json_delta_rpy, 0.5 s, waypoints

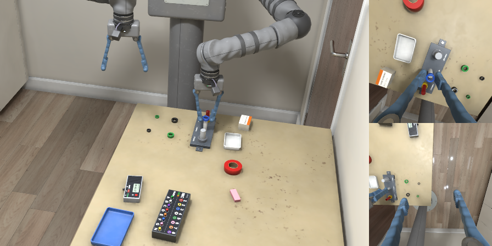R 567 -164 268, 0 0 -100, 11 -99 0, 124. L 535 121 73, 4 0 -100, 11 -99 0, 24. Camera 2032 132 1083, -82 -5 -57, -9 99 5

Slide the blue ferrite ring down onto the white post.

{"left": {"position": {"x": 0.1, "y": 0.0, "z": -9.9}, "rotation": {"roll": -0.1, "pitch": 0.0, "yaw": 0.0}, "grip": 0.12}}
